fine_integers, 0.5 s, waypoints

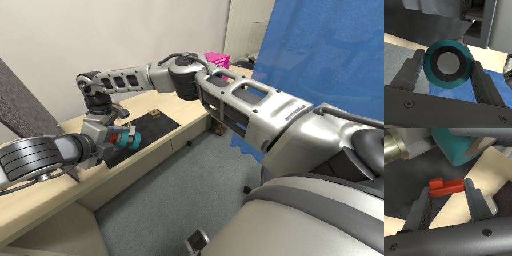R 564 3 85, 0 20 -98, -79 60 12, 42. L 488 -32 130, 55 -59 -59, 16 -63 76, 61. Base. Camera 107 -50 439, 60 -44 -67, -59 -80 0
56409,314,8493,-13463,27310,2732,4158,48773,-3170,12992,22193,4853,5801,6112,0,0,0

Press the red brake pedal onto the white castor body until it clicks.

59261,-1499,13876,-11736,25412,7688,3159,50271,-3068,14296,22158,4861,5802,5119,-1,0,1
